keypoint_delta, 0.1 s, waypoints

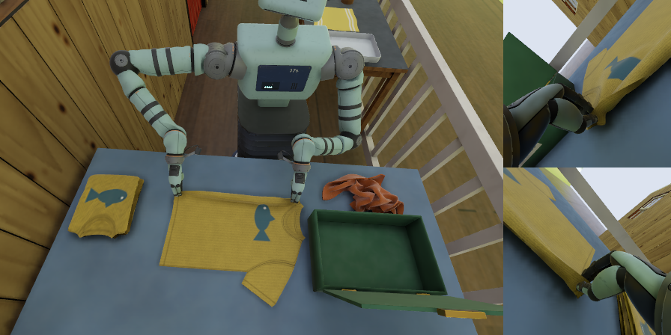R -227 856 422, -1 98 -21, -4 -21 -98, 0, tips 15 35 103, 18 48 105, 8 47 105. L 203 856 405, -1 98 -21, 4 21 98, 0, tips 15 -36 103, 18 -48 105, 7 -45 104. Base. Camera 1697, 4 85 53, 100 -5 0

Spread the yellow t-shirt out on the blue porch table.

R500510524499501506499502506t503533479i498475486m497489494 L500511524498500506498501506t504467478i498525487m498510494
